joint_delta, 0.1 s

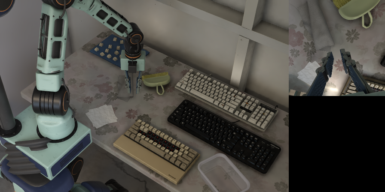R joints -30 23 -45 124 24 42 -65, 405 -63 78, -1 0 -100, 56 -83 0, 23. Torso joints 252. Base. Camera -599 -873 1332, 56 42 -71, 60 -80 0

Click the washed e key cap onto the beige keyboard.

R482533556436504519464500 B500500500
